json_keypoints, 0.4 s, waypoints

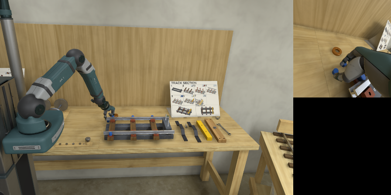R 361 520 41, -14 17 -98, 75 66 0, 18, tips 15 24 125, 15 71 126, 6 43 74. Base. Camera 476 -922 781, 11 92 -37, 99 -10 4
{"arm": {"points": [378.7, 499.8, 157.5, 347.1, 507.5, 40.5, 375.6, 532.4, 40.5], "thumb": [15.3, 24.2, 124.8], "index": [15.4, 70.6, 125.7], "middle": [6.4, 43.5, 73.8]}, "base": [0.0, 0.0, 0.000]}

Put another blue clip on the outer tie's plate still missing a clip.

{"arm": {"points": [375.3, 503.0, 137.1, 343.8, 510.5, 20.0, 372.4, 535.6, 20.0], "thumb": [15.5, 24.2, 124.9], "index": [15.1, 70.0, 125.6], "middle": [6.3, 43.4, 73.8]}, "base": [0.2, 0.0, 0.000]}
